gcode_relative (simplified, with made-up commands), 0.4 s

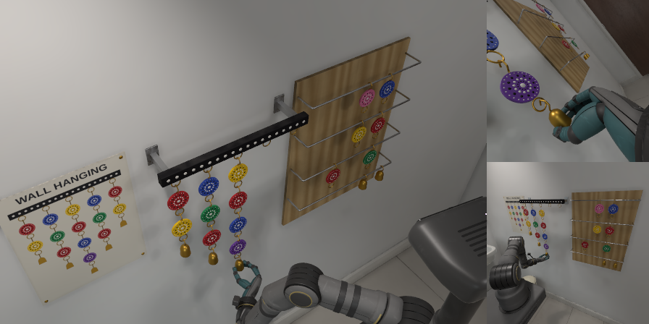R 541 167 858, 100 0 0, 0 -100 1, 24, tips 13 19 104, 18 55 106, 3 57 105. Base. Camera -203 653 2167, 60 -40 -69, -55 -84 1

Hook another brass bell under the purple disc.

G91 G1 X3.5 Y0.8 Z-9.5 A0.0 B0.0 C0.0 S9.6
